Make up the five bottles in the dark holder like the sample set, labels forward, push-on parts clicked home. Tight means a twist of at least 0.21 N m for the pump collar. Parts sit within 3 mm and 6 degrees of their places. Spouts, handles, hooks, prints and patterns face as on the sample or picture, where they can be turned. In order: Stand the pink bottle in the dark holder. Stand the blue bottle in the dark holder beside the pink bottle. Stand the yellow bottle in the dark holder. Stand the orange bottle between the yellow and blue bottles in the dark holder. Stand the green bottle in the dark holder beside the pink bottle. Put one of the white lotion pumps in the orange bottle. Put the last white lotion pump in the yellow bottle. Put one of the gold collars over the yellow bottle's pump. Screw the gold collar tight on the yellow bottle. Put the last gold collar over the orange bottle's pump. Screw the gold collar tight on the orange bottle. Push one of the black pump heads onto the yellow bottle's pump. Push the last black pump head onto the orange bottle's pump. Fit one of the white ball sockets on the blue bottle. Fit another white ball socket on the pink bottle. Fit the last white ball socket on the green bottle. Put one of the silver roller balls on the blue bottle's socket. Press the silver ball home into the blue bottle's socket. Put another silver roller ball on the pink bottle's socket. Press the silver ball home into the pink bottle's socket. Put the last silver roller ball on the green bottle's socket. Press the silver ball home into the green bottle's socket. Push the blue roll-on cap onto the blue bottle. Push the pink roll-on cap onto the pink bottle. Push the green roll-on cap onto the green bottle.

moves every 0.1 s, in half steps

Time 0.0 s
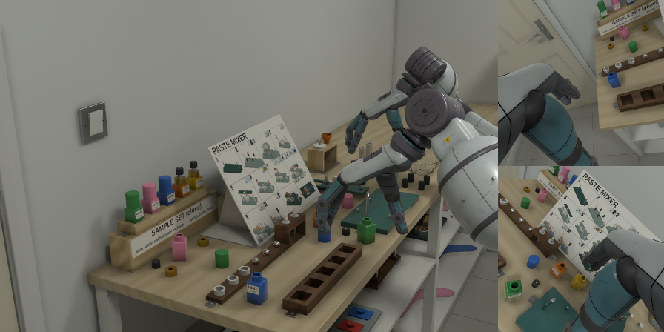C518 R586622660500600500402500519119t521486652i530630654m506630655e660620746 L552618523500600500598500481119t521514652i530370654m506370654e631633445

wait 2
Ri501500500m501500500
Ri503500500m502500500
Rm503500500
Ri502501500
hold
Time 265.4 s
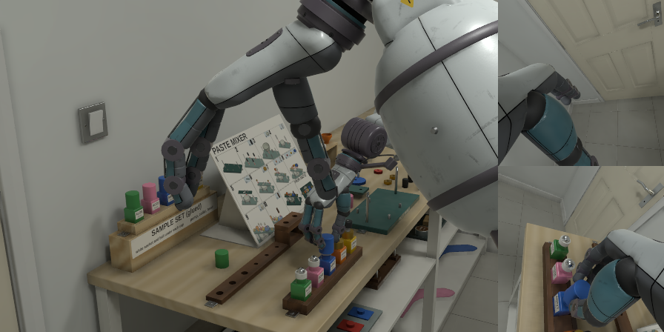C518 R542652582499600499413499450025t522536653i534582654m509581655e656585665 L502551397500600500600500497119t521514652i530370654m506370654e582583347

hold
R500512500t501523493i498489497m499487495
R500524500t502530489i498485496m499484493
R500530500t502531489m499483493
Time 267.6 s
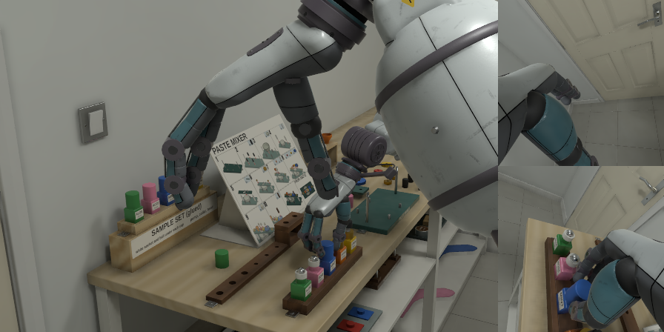C518 R542658582499600499413498450030t521533653i534583654m508582654e655587665 L502551397500600500600500497119t521514652i530370654m506370654e582583347

Ri500510500m501509500
Rt500496500i500506500m501506500
R500498500i500501500m501501500
R500482500i500498501m500499501
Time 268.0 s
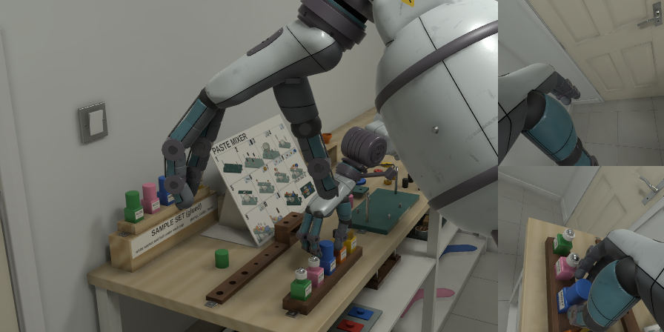C518 R542658582499600499413499450044t521527653i534592654m509590654e655587665 L502551397500600500600500497119t521514652i530370654m506370654e582583347

R499460501i500497501
R501430504
R505408512
R507392529
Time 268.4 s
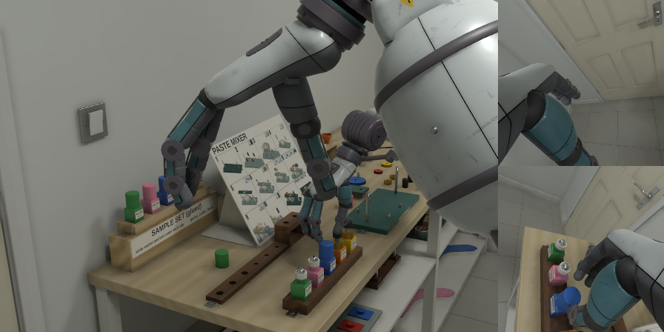C518 R543645583499600499413499451042t521527653i534589655m509589655e657583665 L502551397500600500600500497119t521514652i530370654m506370654e582583347

R512392549t501498501i500502500m500502500e547464501
R520414579
R527442605m500502500
R531478621
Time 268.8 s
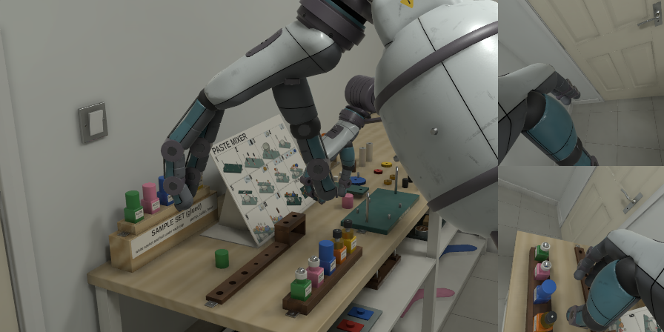C518 R546628598498600499413498450046t522525654i534591655m509591655e670573664 L502551397500600500600500497119t521514652i530370654m506370654e582583347

R530506623
R529528625
R528538623501502499500e552474486
R528544620e542488489
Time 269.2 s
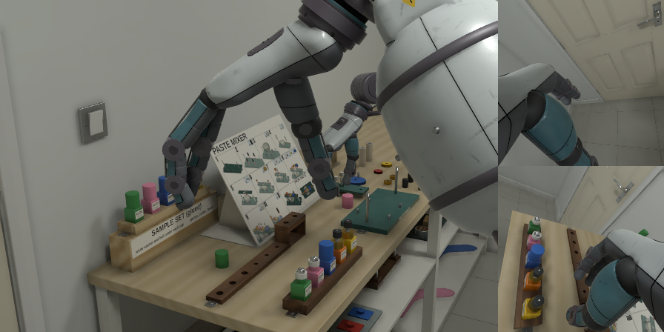C518 R553631623499600499413498451046t522525654i534591655m509591655e685564661 L502551397500600500600500497119t521514652i530370654m506370654e582583347

R529542619501500499500e533496492
R531544621
R531542621
R529542619
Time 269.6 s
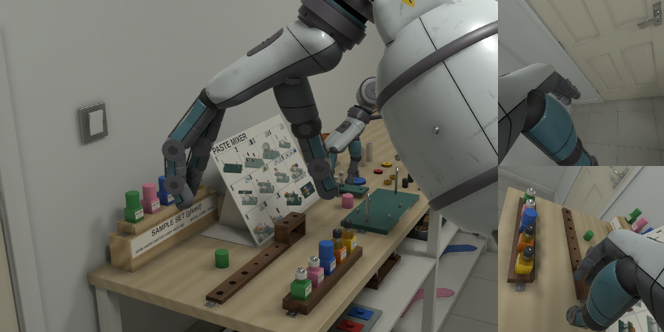C518 R559640647499600499413499450046t522525654i534591655m509591655e690564660 L502551397500600500600500497119t521514652i530370654m506370654e582583347

R529542619
R529544619503500497500
R529546619
R528546618
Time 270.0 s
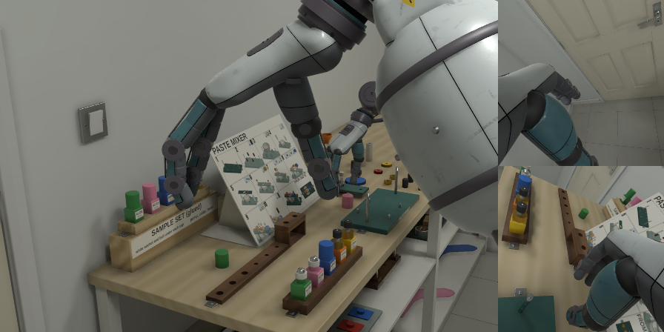C518 R565649672500600500413499450046t522525654i534591655m509591655e691567660 L502551397500600500600500497119t521514652i530370654m506370654e582583347

R528546615501502499500
R526546603
R522544588
R515538562501500499500
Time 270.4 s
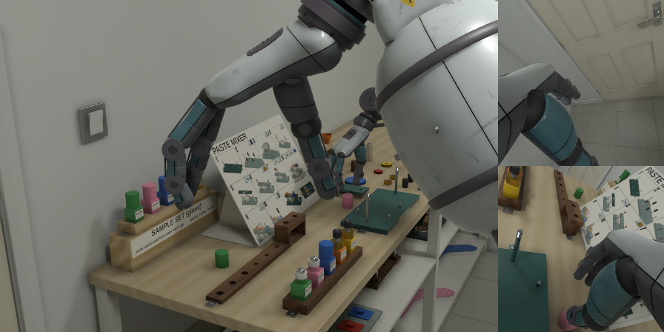C518 R570658693500600499413500451046t522525654i534591655m509591655e687571662 L502551397500600500600500497119t521514652i530370654m506370654e582583347

R509530537
R505516517
hold
R499500499
